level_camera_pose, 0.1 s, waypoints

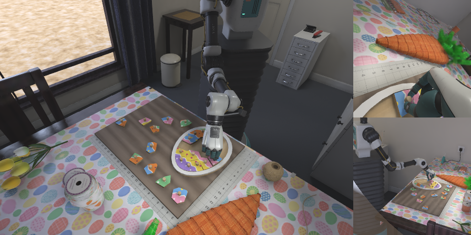R 157 669 504, 0 100 -1, -12 -1 -99, 1, tips 15 35 125, 16 59 126, 6 44 70, -10 41 62, -21 40 56. Base. Camera 723, 0 67 74, 100 0 0
R539667376500600499488499401001t500500500i500500500m500500500r500500500l500500500 B500500500

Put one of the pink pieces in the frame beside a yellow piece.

Rt501504499i501496499
